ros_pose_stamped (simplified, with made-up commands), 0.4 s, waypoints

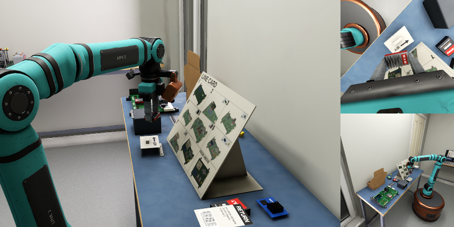R 256 408 1009, 0 -1 -100, 25 97 -1, 57. Base. Camera 399 -696 1422, -7 94 -35, 100 6 -2
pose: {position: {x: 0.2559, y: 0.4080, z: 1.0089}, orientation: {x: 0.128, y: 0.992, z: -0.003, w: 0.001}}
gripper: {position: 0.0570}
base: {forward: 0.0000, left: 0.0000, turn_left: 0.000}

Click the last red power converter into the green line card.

pose: {position: {x: 0.2278, y: 0.5277, z: 1.0161}, orientation: {x: -0.175, y: 0.985, z: 0.000, w: 0.000}}
gripper: {position: 0.0472}
base: {forward: 0.0003, left: -0.0007, turn_left: 0.000}
